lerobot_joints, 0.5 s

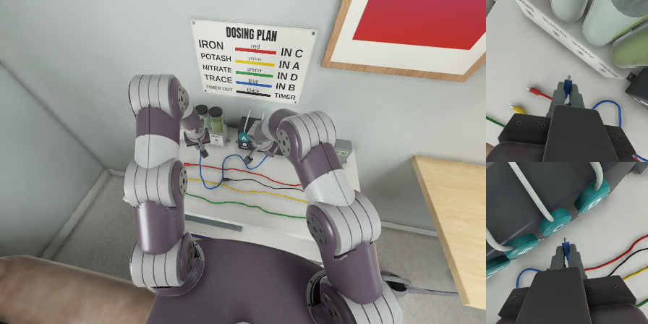R joints -31 49 8 83 -42 32 89, 558 14 85, 39 -18 -90, -41 -91 0, 13. L joints 13 44 3 103 -27 11 38, 538 316 83, 32 16 -93, 43 -90 -1, 14. Torso joints 726. Base. Camera 15 16 753, 57 12 -81, 20 -98 0
{"right_j1.pos": -30.5, "right_j2.pos": 49.3, "right_j3.pos": 7.6, "right_j4.pos": 82.5, "right_j5.pos": -41.6, "right_j6.pos": 32.0, "right_j7.pos": 88.7, "right_grip.pos": 14, "left_j1.pos": 12.7, "left_j2.pos": 43.7, "left_j3.pos": 2.5, "left_j4.pos": 103.4, "left_j5.pos": -26.6, "left_j6.pos": 11.2, "left_j7.pos": 38.3, "left_grip.pos": 14, "t1.pos": 726.5, "forward.pos": 0.0, "left.pos": 0.0, "turn_left.pos": 0.0}

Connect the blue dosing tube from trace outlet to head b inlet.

{"right_j1.pos": -32.4, "right_j2.pos": 54.1, "right_j3.pos": 7.1, "right_j4.pos": 79.6, "right_j5.pos": -40.2, "right_j6.pos": 23.2, "right_j7.pos": 71.8, "right_grip.pos": 0, "left_j1.pos": 10.2, "left_j2.pos": 50.6, "left_j3.pos": -0.4, "left_j4.pos": 100.7, "left_j5.pos": 13.4, "left_j6.pos": 8.9, "left_j7.pos": -18.7, "left_grip.pos": 1, "t1.pos": 726.6, "forward.pos": 0.0, "left.pos": 0.1, "turn_left.pos": 0.0}
